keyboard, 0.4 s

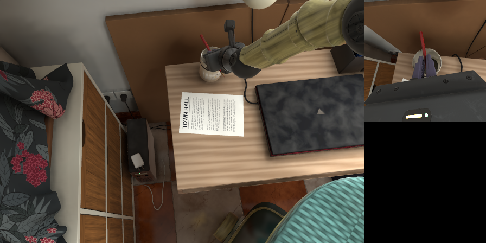R 85 724 507, -27 73 63, 92 -1 40, 7. Camera 841, -1 93 36, 100 2 0

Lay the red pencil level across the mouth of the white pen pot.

> d1 r11 s2 z31
